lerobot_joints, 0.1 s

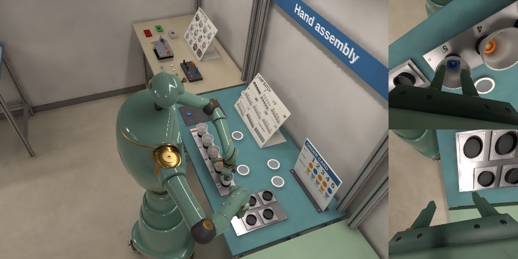R joints 81 77 -104 122 -130 84 -83, 330 -358 154, -1 0 -100, 96 30 -1, 85. L joints 70 -2 -101 78 95 -91 80, 372 -71 78, 1 0 -100, 53 85 0, 35. Torso joints 461. Base. Camera -2 -1026 1547, 13 67 -73, 99 -17 2
{"right_j1.pos": 81.4, "right_j2.pos": 76.9, "right_j3.pos": -104.0, "right_j4.pos": 122.0, "right_j5.pos": -129.8, "right_j6.pos": 84.1, "right_j7.pos": -83.5, "right_grip.pos": 77, "left_j1.pos": 69.7, "left_j2.pos": -1.9, "left_j3.pos": -101.3, "left_j4.pos": 78.4, "left_j5.pos": 95.5, "left_j6.pos": -90.6, "left_j7.pos": 80.4, "left_grip.pos": 31, "t1.pos": 461.3, "forward.pos": 0.0, "left.pos": 0.0, "turn_left.pos": 0.0}

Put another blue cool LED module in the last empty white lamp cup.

{"right_j1.pos": 81.4, "right_j2.pos": 76.9, "right_j3.pos": -104.0, "right_j4.pos": 122.0, "right_j5.pos": -129.8, "right_j6.pos": 84.1, "right_j7.pos": -83.4, "right_grip.pos": 77, "left_j1.pos": 70.4, "left_j2.pos": -1.7, "left_j3.pos": -101.1, "left_j4.pos": 79.3, "left_j5.pos": 96.2, "left_j6.pos": -91.1, "left_j7.pos": 81.0, "left_grip.pos": 31, "t1.pos": 461.3, "forward.pos": 0.0, "left.pos": -0.1, "turn_left.pos": 0.0}
